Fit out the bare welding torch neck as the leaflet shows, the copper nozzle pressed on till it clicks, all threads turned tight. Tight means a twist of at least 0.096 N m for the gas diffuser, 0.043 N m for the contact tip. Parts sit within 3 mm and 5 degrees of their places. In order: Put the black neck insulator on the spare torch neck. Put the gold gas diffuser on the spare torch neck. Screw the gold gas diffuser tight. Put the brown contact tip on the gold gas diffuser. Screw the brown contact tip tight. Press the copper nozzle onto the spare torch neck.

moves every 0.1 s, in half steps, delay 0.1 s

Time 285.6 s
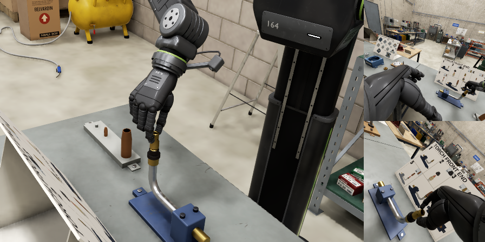C529 R496597412500600501448501414009t508523605i518553605m506537561r492534554l482534549e489536504 L600541410425563518519494598080t513510603i518411604m503411605r489410602l476412586e700524466

Rt500508500i500493499
Rt506509499i496491498
Rt508509499i495491498
Rt508505499i496494498
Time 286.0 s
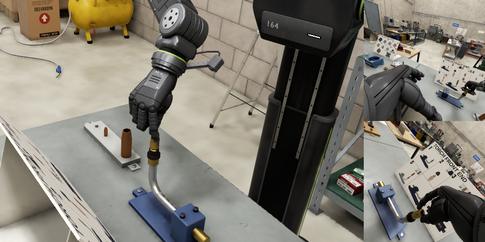C529 R496597412500600501448501414000t504532604i522545605m506537561r492534554l482534549e489536504 L600541410425563518519494598080t513510603i518411604m503411605r489410602l476412586e700524466

hold
Rt508504499
Rt508504499i497494497
Rt509505498i496494497
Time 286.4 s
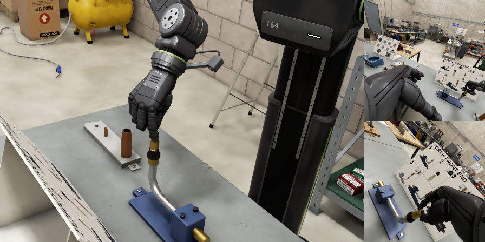C529 R495597412500600501448501414000t505531604i520546605m506537561r492534554l482534549e489536504 L599541410425563518519494598080t513510603i518411604m503411605r489410602l476412586e700524466

Ri496494497
Rt509506498i497493497
Rt509507498
hold
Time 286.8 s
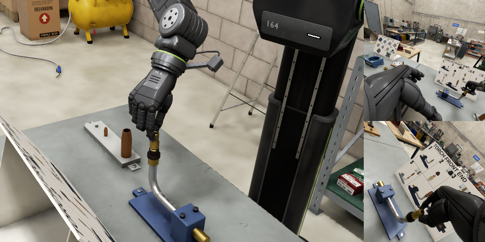C529 R495597412500600501448501414001t508529604i515548605m506537561r492534554l482534549e489536504 L599540410425563518519494598080t513510603i518411604m503411605r489410602l476412586e700524466

Rt505498500i499502500
Rt504495500i498505500
Rt503495500i499505500
Rt498497500i503503500
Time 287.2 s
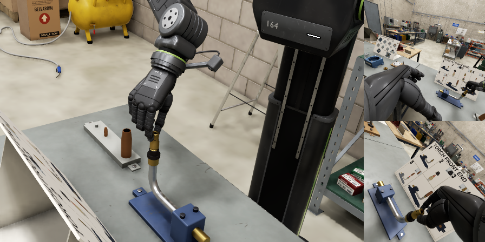C529 R496597412500600501448501414007t513525604i513551605m506537561r492534554l482534549e489536504 L599540410425563518519494598080t513510603i518411604m503411605r489410602l476412586e700524466

Rt492501500i508500500
Rt489504500i510496500
Rt492506500i508494500
Rt497507500i502494499
